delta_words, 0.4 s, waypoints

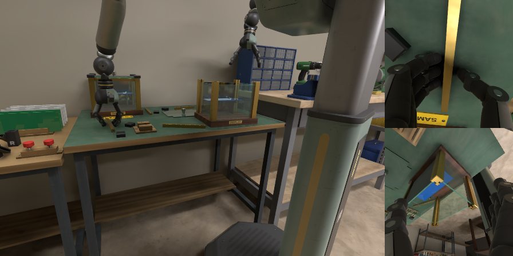R 284 -48 1092, -12 95 -28, 94 2 -34, 126, tips 0 -76 145, 23 74 147, 0 74 147, -23 74 147. L -355 229 802, 0 100 0, -87 0 -50, 25, tips 0 22 145, 23 -20 146, 0 -20 146, -23 -20 146. Base. Camera 1027, 1 29 96, 100 -3 0

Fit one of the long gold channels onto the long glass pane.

R away 1t500500501i500500500m500500500r500500500 L down 2 tipaway 0 close 3t500497500i500503500m500503500r500503500 B500500500
